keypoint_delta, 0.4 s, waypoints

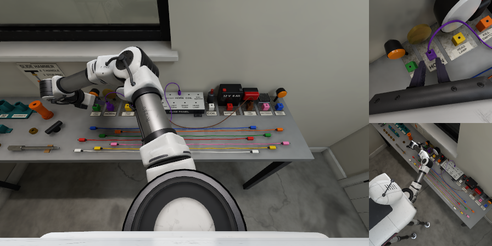R -419 550 512, 17 83 53, 95 1 -31, 24. Base. Head 0 55. Camera 1449, 0 82 57, 100 0 0

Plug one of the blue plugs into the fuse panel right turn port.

R500446501490533434486533407 B500500500 E499500
